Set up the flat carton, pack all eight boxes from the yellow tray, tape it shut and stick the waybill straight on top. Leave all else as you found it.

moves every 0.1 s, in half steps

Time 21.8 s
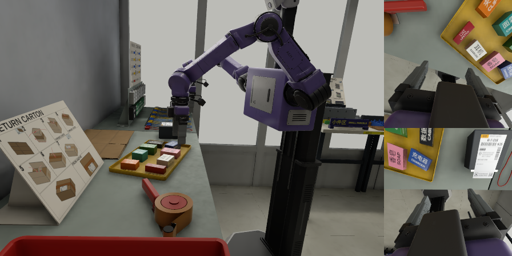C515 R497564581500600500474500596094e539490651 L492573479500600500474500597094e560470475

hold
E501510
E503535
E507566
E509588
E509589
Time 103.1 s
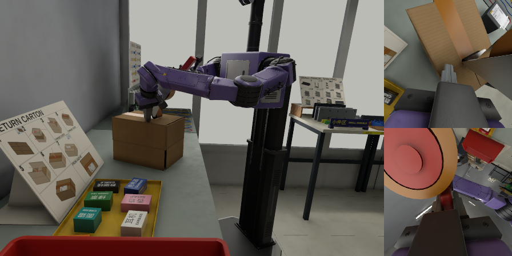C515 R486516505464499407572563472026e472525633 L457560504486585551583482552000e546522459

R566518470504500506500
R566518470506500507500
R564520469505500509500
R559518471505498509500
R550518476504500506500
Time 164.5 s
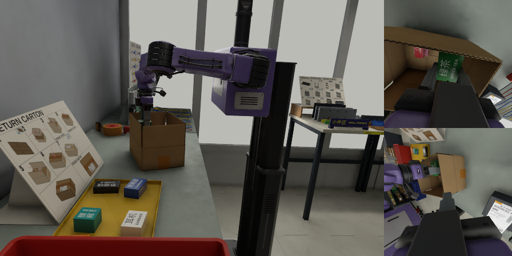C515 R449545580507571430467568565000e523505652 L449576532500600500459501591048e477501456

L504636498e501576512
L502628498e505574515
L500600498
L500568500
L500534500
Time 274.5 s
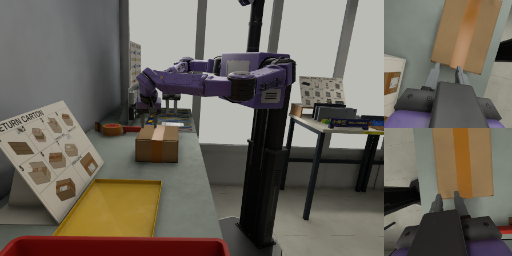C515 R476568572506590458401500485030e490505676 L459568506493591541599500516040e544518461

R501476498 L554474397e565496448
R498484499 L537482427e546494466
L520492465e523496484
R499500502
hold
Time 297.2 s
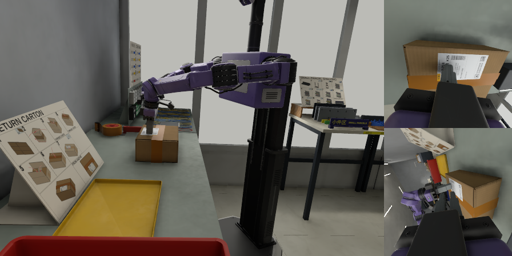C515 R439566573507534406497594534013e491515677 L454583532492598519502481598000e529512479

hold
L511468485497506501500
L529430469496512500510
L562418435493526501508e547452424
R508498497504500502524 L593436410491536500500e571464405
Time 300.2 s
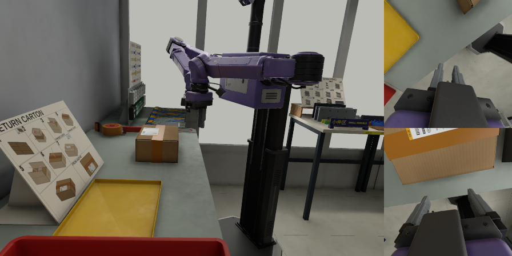C515 R498574544490600499493500600094e475482615 L508560477500600500572500570024e585501442

hold
R500514500
R497552501
R497592503e490554474
R495616502e488570468
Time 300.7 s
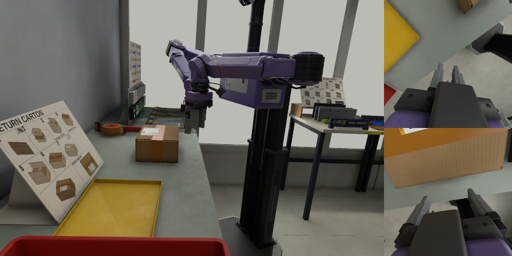C515 R497584544490600499493500600094e474485612 L509560477500600500572500570024e585501442

R490608502499500502500e490572474
R480578500
R470544500499500506500
R459518499499500506500
R450506500499500508500
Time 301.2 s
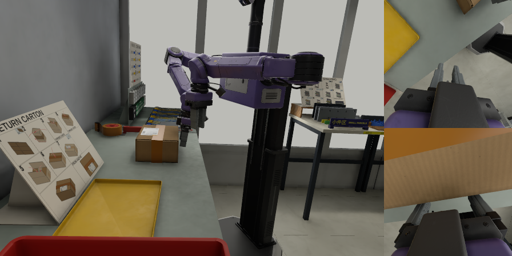C515 R492597544487599499493500600094e473495609 L509560477500600500572500570024e585501442

R435500499499500508500e496502520
R421500500500500511500e495502522
R408500501499500513500e495506522
R403500501499500513500e496504520
R402500500498502514500e496508514
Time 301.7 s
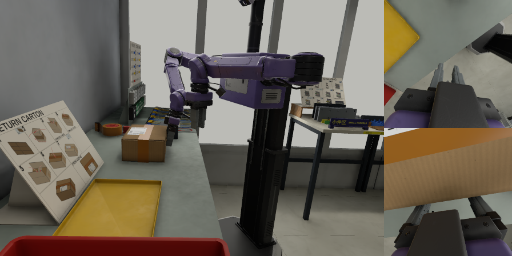C515 R476597544480598498493500600094e472496613 L509560477500600500572500570024e585502442

R402498500498502514500e497506512
R404498499500500515500e497510507
R402500500499500513500
R402500500499500513500
R401500502499500513500
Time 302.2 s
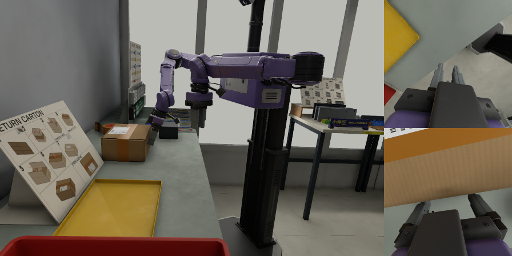C515 R452597544470595498493500600094e471498615 L509560477500600500572500570024e585501442

R403500501498500514500e498516499
R403500501498500514500e498518499
R403500501498502514500e498524499
R408498501499500513500 L500500500
R419498499500500511500
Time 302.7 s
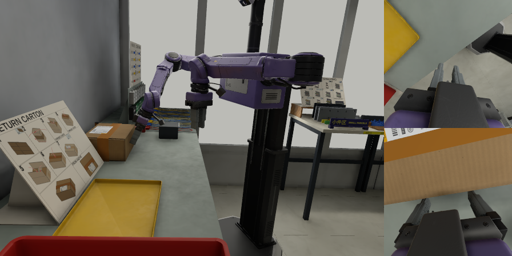C515 R431597544461592497493500600094e471502615 L509560477500600500572500570024e585502442

R450484500
R499444502499500502500
R535410511500500496497e501440538
R538398532500500491500e501436557
R514420561502500486494e502456580
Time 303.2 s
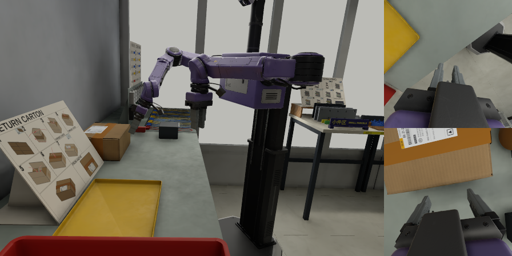C515 R431585546461592497493500600091e471495619 L509560477500600500572500570024e585502442

R482458599502500481500e502480595
R459490626503500477494e504502605
R447508643502500475500e508518609
R447512647502500475494e512524600
R447514647502500475500e517522589
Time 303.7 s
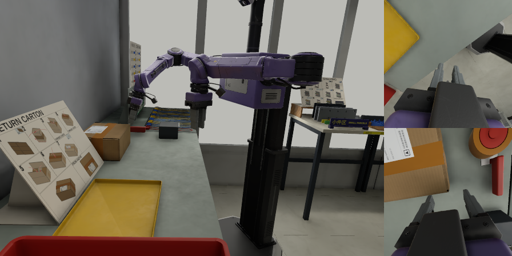C515 R423581575478597498492500600073e472494642 L508560477500600500572500570024e585502442

R447512647502498477493e519520576
R447512647504498476500e518526563
R446512645503498477494
R446512647504500476500
R453510626503500479500
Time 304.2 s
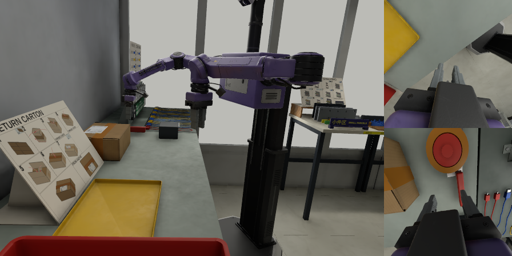C515 R411584607496600499491500600060e476500655 L509560477500600500572500570024e585502442

R470504581
R490500533
R500498504500500500500
R501500498
hold
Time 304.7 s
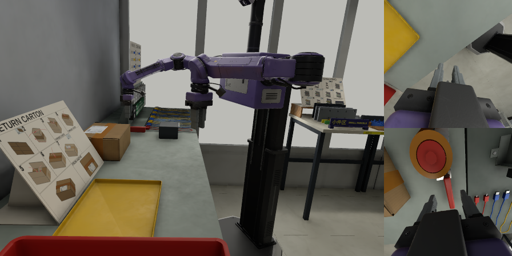C515 R409584614500600500491500600060e476501656 L509560477500600500572500570024e585501442

hold
R500540500500500500497
R502578501e491536485
R502612501e488552473
R501612503500498500500e489554471
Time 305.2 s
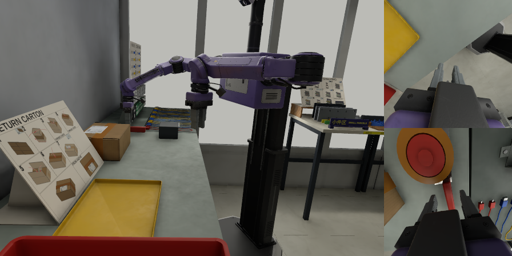C515 R409597614500600500491500600057e475506653 L509560477500600500572500570024e585501442

R499596502e490548469
R501572503e493540477
R500542500499500502497e499524488
R502518501501500503497
hold
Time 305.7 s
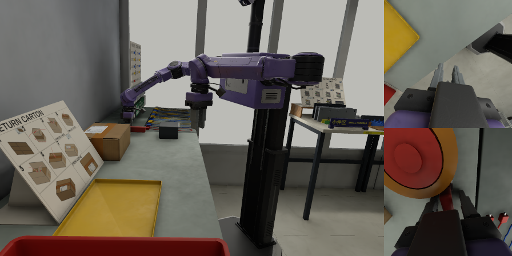C515 R409609614500600500490500600054e474513648 L509560477500600500572500570024e585502442

R500500500500500500483
R500500500
R500500500500500500481
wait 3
R500500500500500500490
hold
hold
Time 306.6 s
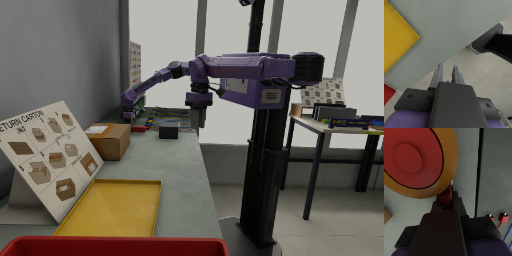C515 R409609614500600500490500600026e474513648 L509560477500600500572500570024e585502442

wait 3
R501500503
hold
hold
R499500502
hold
hold
R500448500 L476508485500526500500
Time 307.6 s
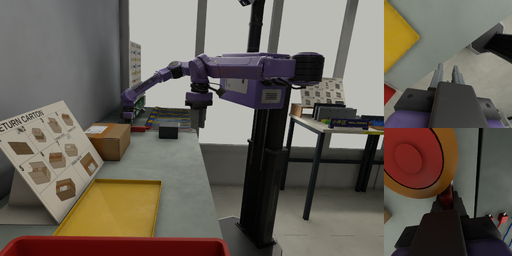C515 R409609615500600500490500600026e474513649 L509560477500600500572500570024e585502442

R500398500 L450516469500552500500
R496352498e517432549 L432522456500574500500
R503350497499498502500 L431524454500576500500
R521366496499490502500 L431524454499578502500
R545392492499478502500 L429524453499578502500
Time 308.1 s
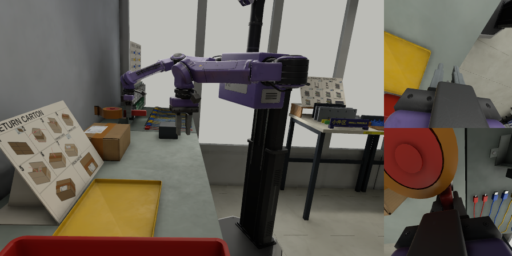C515 R411582615500600500487500599026e477501657 L494565468501600500597499524024e575504444

R582430488499460502500 L429522453499578502500
R611462482500446500500 L432520456499572502500e448526518
R634482479500436500500 L454516471499550502500e466526513
R642490476500432500500 L476508485e482516507
R647492476498430499500
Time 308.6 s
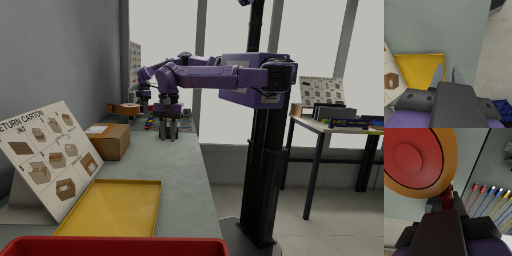C515 R436576611500600501447499585026e486498672 L483568461501600500599499484024e565508447

R647494476498430499500
R647496476498430499500
R638496476497434501500
R597496484498454499500
R550496492498476499500
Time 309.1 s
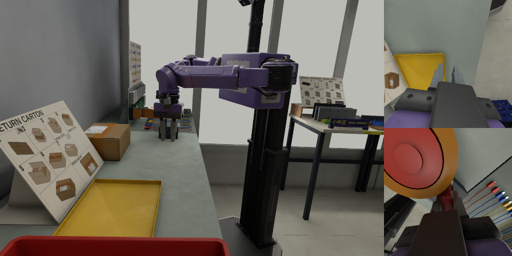C515 R464575607500600501415499552026e495501681 L483568461500600500599500484024e566508447

hold
hold
hold
R501496498
R501496498497500503500 L503498499
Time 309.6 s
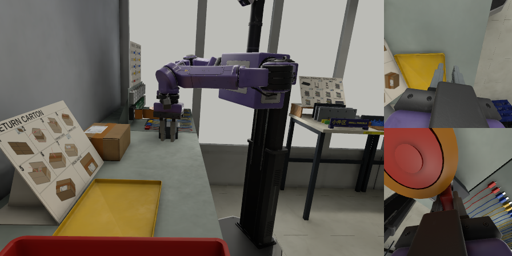C515 R464575606501600501414500551026e495501681 L483568461500600500599500484024e566508447

R501496498 L502496501
L502496501
hold
hold
hold
B500500503
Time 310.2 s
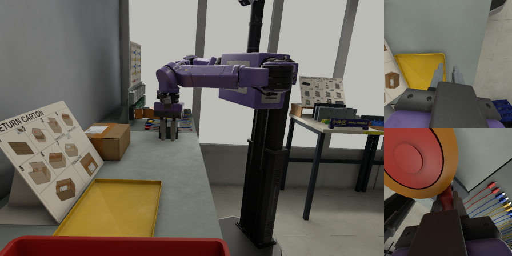C515 R464575606500600500414500551026e496501682 L483568461500600500599500484024e566508447

B500500511
B500500523
L503500497 B500500537
R503496495497500501500 B500500549
L505500496 B500500560
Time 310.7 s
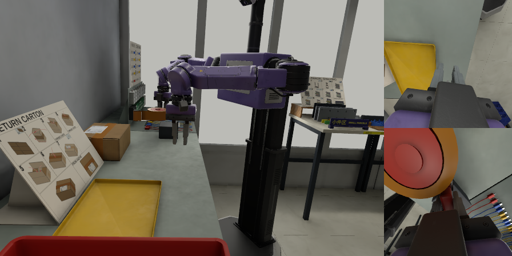C515 R462575596500600500410500543026e487502673 L494568453500600499600500493024e578508445

B500500569
R501496498 B500500576
L503500499 B499500581
R500496497 B499500584
B499500585
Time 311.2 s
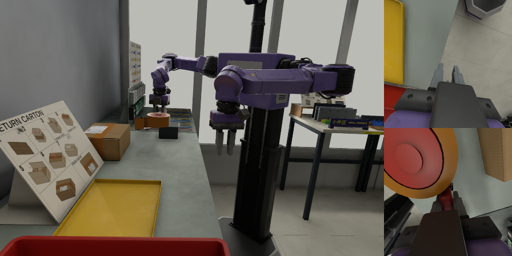C515 R462575559500600500401500516026e465501645 L534568432500600500598500522024e612508448

L503498500 B499500585
B499500581
B499500576
B499500569
R501498502 B499500560
